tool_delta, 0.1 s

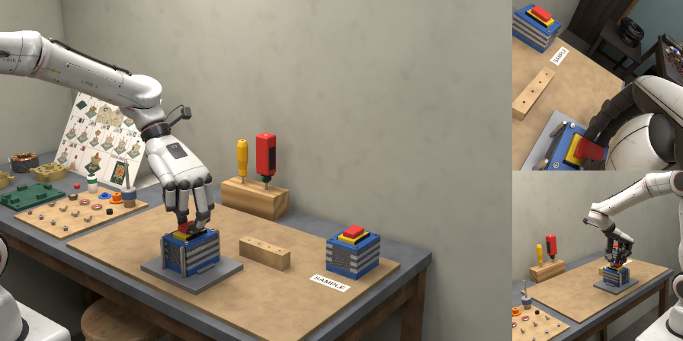R -156 563 1279, -3 100 4, 69 5 -72, 24, tips 21 40 177, 34 85 179, 9 87 178, -14 59 84, -31 58 76. Base. Camera 1496, -1 33 94, 100 2 0

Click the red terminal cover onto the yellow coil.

R500500500500500500501t500499500i500501500m500501500r501500500l501500500
